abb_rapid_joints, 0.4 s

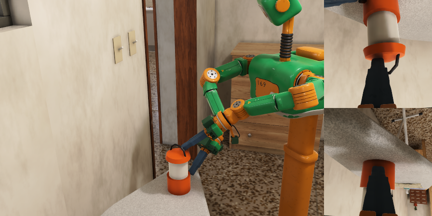R joints 87 1 -130 86 -160 52 -64, 492 38 917, 75 24 -62, -31 95 0, 0. L joints 105 37 -120 104 35 -36 82, 531 64 1043, 75 -34 -57, 40 92 -2, 0. Torso joints 857. Camera 1008 983 1608, -37 -85 -37, -91 41 -4
T_ROB_R: MoveAbsJ [86.9,1.1,-130.1,86.4,-159.6,52.2,-64.5], vmax, fine, tool0;
T_ROB_R: g_MoveTo 0.0;
T_ROB_L: MoveAbsJ [104.5,36.6,-119.8,104.1,35.2,-35.7,82.1], vmax, fine, tool0;
T_ROB_L: g_MoveTo 0.0;
Set_torso [857.5];

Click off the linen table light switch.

T_ROB_R: MoveAbsJ [93.7,5.8,-128.4,104.4,-158.4,62.4,-62.3], vmax, fine, tool0;
T_ROB_L: MoveAbsJ [111.2,40.9,-120.3,111.8,40.7,-38.5,79.7], vmax, fine, tool0;
